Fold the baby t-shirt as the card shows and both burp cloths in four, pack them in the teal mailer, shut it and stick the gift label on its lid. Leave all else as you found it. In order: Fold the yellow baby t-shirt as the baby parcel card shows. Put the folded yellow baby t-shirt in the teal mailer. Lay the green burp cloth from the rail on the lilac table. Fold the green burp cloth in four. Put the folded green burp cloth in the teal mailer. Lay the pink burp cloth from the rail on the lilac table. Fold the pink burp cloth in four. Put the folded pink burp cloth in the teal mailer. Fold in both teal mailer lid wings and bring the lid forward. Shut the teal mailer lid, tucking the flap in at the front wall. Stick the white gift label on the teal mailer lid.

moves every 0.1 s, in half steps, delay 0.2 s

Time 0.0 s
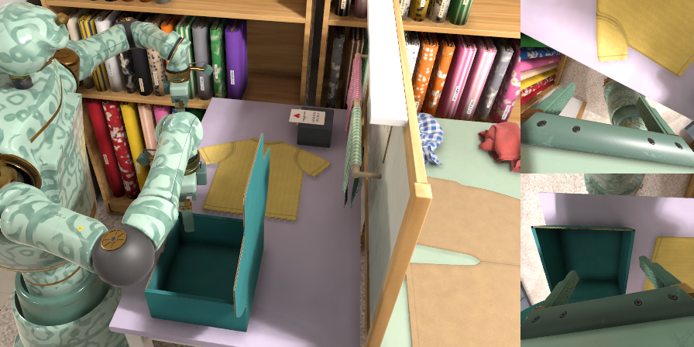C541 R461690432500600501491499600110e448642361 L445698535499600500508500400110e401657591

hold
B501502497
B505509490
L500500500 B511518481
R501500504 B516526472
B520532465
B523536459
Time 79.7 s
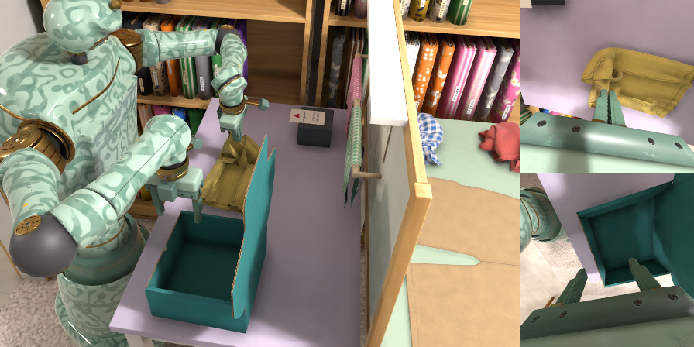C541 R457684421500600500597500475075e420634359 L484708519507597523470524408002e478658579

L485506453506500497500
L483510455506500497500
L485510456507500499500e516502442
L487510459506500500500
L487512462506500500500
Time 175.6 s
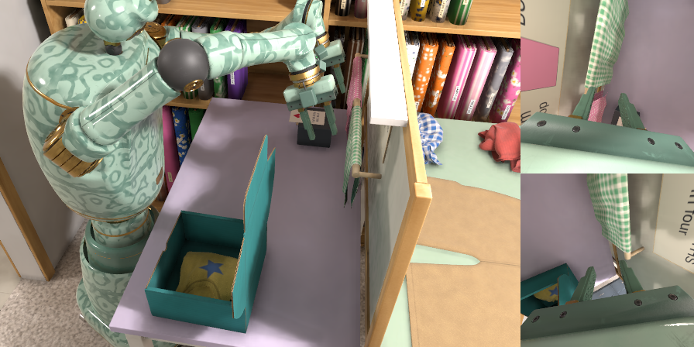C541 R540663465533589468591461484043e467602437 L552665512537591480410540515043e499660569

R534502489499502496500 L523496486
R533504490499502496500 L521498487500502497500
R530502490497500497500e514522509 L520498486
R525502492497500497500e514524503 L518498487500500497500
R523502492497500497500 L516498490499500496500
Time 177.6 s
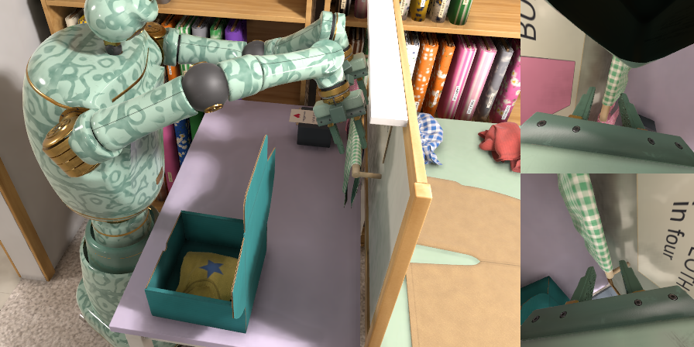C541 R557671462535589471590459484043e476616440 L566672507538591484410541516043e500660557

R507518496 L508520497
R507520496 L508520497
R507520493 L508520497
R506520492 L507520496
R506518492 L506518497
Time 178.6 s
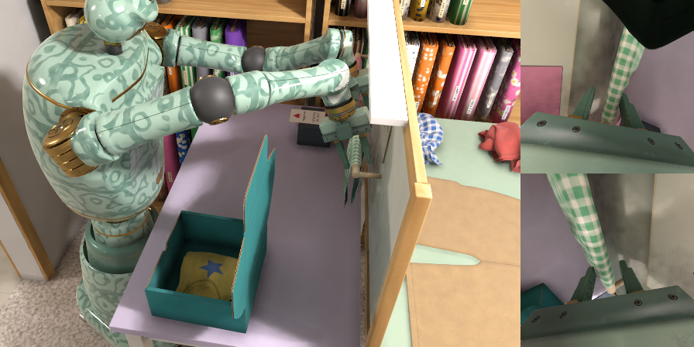C541 R560680459535589471590459484043e478622440 L570681505538591485410541516043e499663554

R500498500
hold
hold
hold
hold
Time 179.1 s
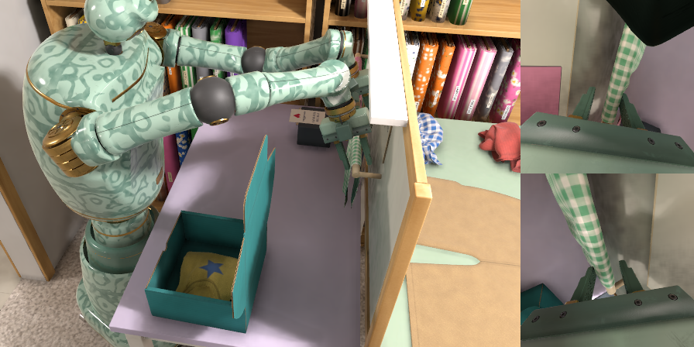C541 R560680459535589471590459484043e478622440 L571681505538591485410541516043e499663554

hold
hold
R497500500500500500497 L496500501500500500497
R494500500 L493500501
R493500501 L490502501500500500497
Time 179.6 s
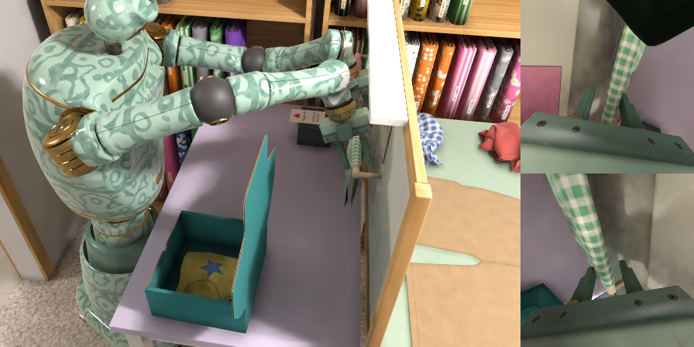C541 R560680459535589471590459484042e478622440 L570681505539591485410541516040e499663555

R493500501500500500497 L490502501
L494502500500500500497
R497500500500500500497
hold
R499498501500500500497 L499498501500500500497
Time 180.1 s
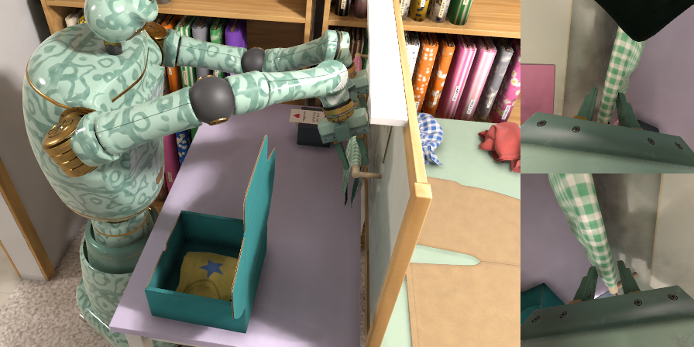C541 R559681459535589471590459484034e478621439 L569682505538591485410541516034e499665556

hold
R499498501500500500497 L499498501500500500497
R499500499
R499500499500500500497 L497498500501500499497
hold
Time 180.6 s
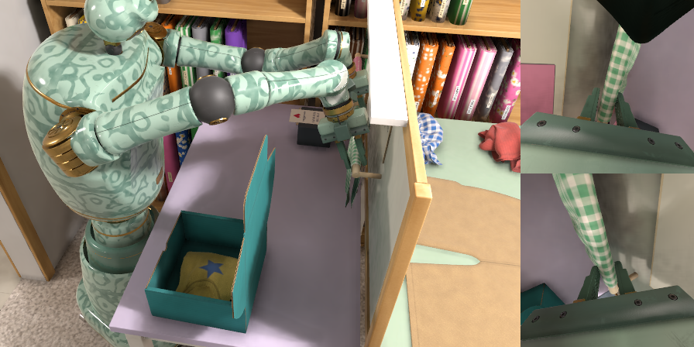C541 R559680460535589471590459484028e478621439 L569682505538591485410541516028e499664556

R499498501500500500497 L500498500500500500497
L500498500
R497500500500500500497 L500498500499500499497
hold
hold
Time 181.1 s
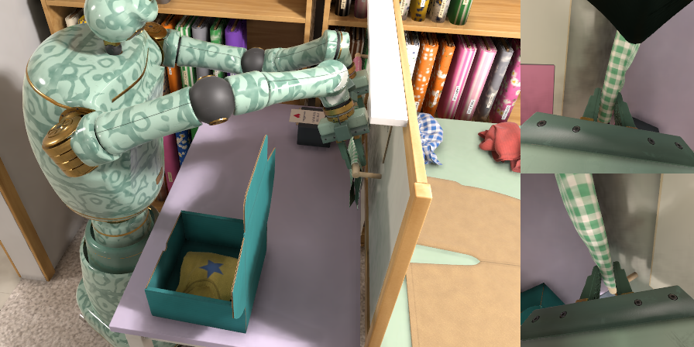C541 R560680459536589471590459484021e478621439 L569682505539591485410541516022e499665556

hold
hold
hold
hold
hold
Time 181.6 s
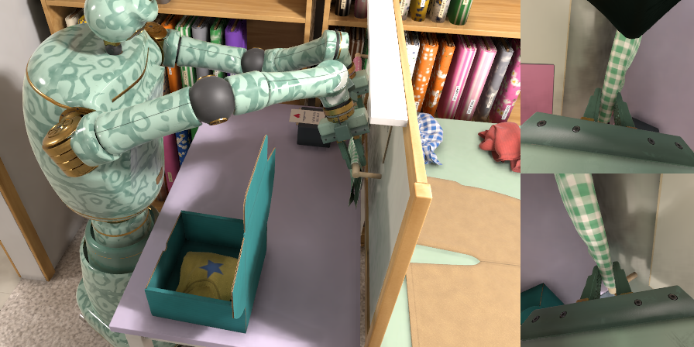C541 R560680459536589471590459484021e478621439 L569682505539591484410541516022e499665556

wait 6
R497500500 L500498500
hold
R499500501 L499498501
R499498501 L497498500
R499496501 L497496500
R496494501 L496494501
R496492501 L496492501
R496490501 L496490501
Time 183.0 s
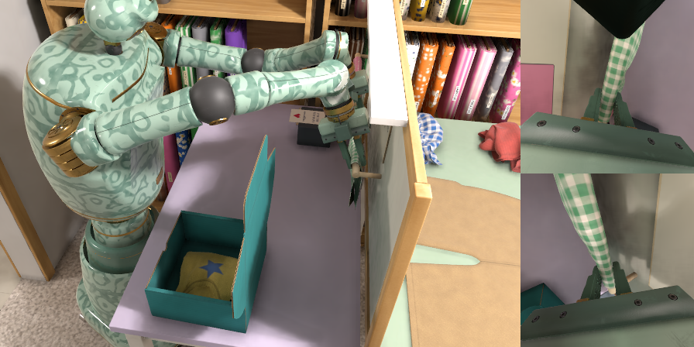C541 R560680459535589471590459484021e478621439 L568682505539591485410541516022e499665556

R496490501500500500497 L494490500
R496490501500500500508 L496490501500500500497
R496490501 L496492501
R494490503 L496492501
R496490504 L496490501
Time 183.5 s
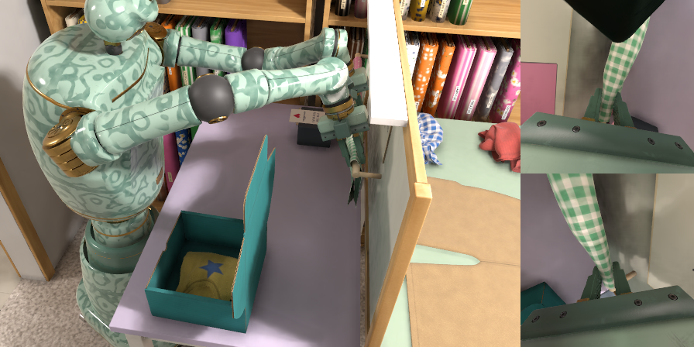C541 R559679460535589471590459484021e477620439 L568680506539591484410541516020e499664557

R496490504 L496490501
R497492503 L496490501
R496492501 L496490501
R496492501 L496490501
R496490501 L496490501
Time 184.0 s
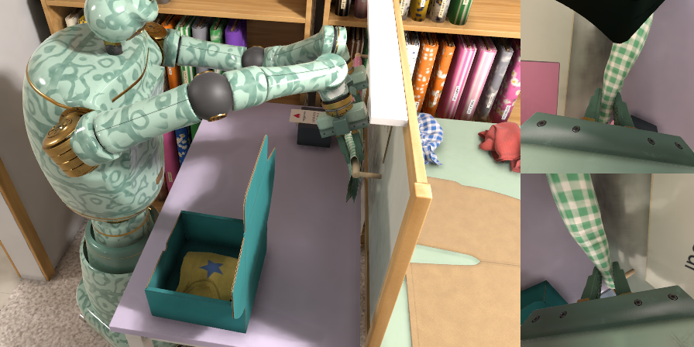C541 R558677461535589471590459484020e477619439 L567678506539591485410541516020e499664557

R496492501500500500508 L496488501
R496494501 L496490501
R497494503500500500508 L496492501500500500497
R497492503500500500508 L496494501
R494490503500500500508 L494490500500500500497
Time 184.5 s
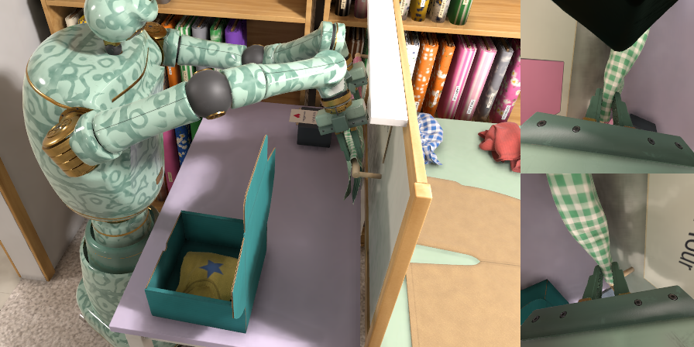C541 R558675461535589471590459484016e476618439 L566676506539591485410541516018e499663557

R493490504500500500508 L494488500
R494488503 L493488501500500500497
R494488503500500500508 L494490503
R494488503 L494490503
R494490503 L496490501
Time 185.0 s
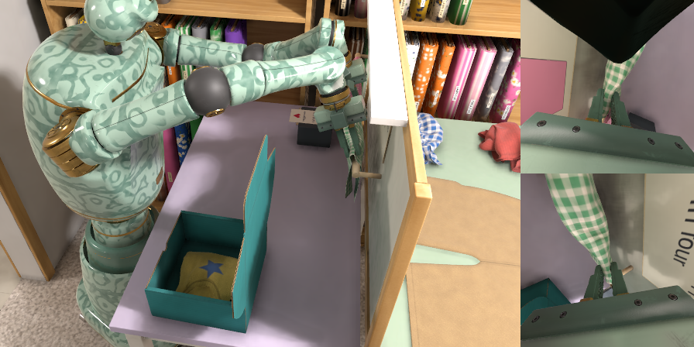C541 R557673462535589471590459484014e476616440 L565674507539591484410541516014e499662558

L496492501
R497496503 L497498500
R499498501
hold
hold
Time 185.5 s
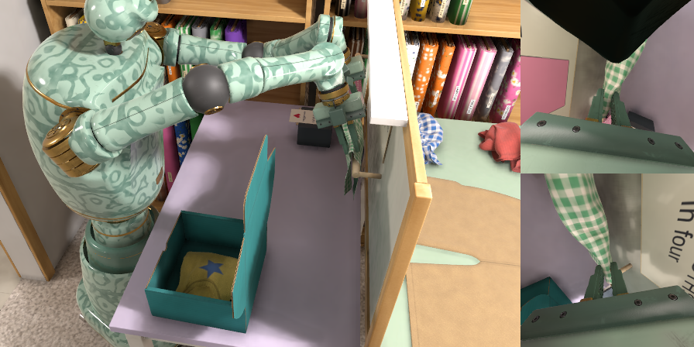C541 R556671462535589471590459484014e475616440 L565673507539591485410541516014e499661558

hold
hold
hold
hold
hold
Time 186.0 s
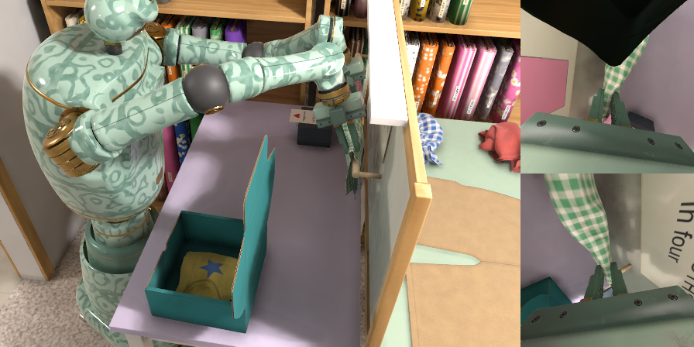C541 R556671462535589471590459484014e475616440 L565673507539591485410541516014e499661558

hold
hold
hold
hold
R499498501500500500490 L499498501500500500493
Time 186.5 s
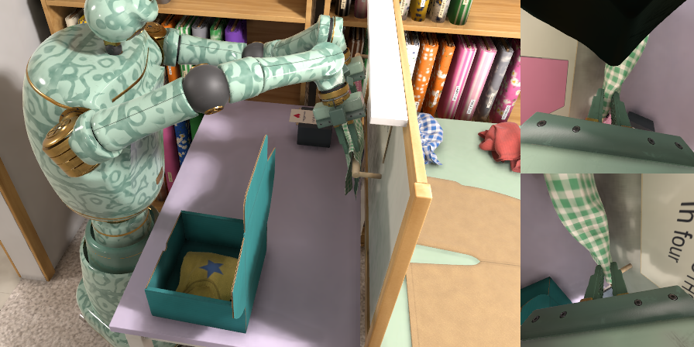C541 R556671462535589471590459484014e475616440 L565673507539591485410541516014e499661558

L499498501500500500493
R497498500500500500495
R499498499500500500495
R499498499501500499494
hold
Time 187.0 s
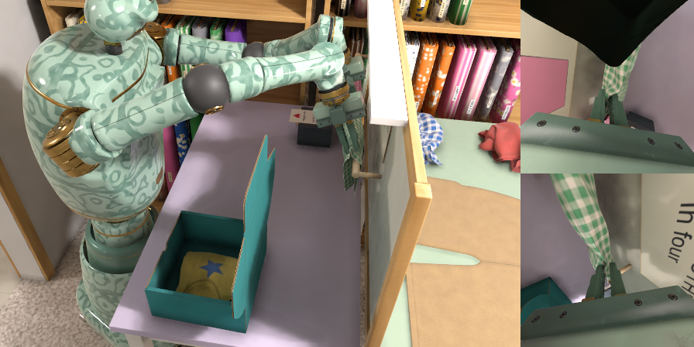C541 R556671462535589471590459484011e475616440 L565673507539591485410541516009e499661558

hold
hold
hold
hold
hold
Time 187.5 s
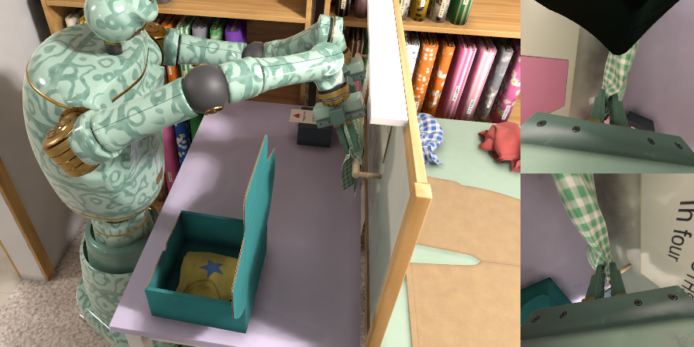C541 R556671462536589472590459484011e475615439 L565673507539591485410541516009e499661558

hold
hold
hold
hold
R497494500 L497494500
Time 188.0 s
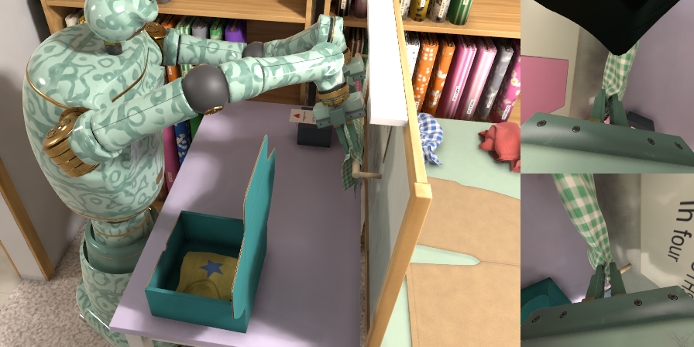C541 R556671462536589472590459484011e475615439 L565673507539591485410541516009e499661558

R496490501503498500500 L496488501e500498494
R492482500504496499500 L493480501501500499500
R490476499506496500500 L490474501
R487472496506498500500 L487470501503498500500
R487470499506498500500 L486470503
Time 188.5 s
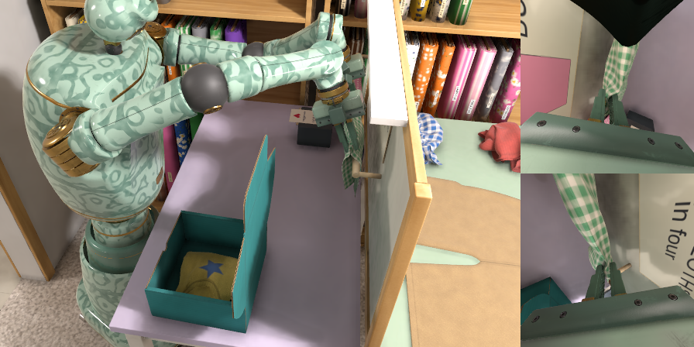C541 R555669462537589474590459485011e474613437 L564670507539591485410541516009e499660558

R486472500506498500500 L486472503
R484476501506498500500 L484474504
R483480503 L483476506
R480482503 L482480504
R476482504 L479482504
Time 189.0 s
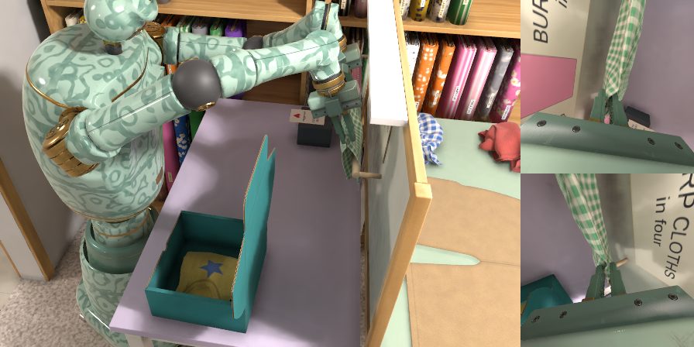C541 R552662462537590479590459484011e471608433 L561663508539591486410541515009e500656559

R475482506 L473482504
R472484506 L470482507e500478531
R470484507 L469486506e499478533
R469486508 L470486507
R469488508 L470488507
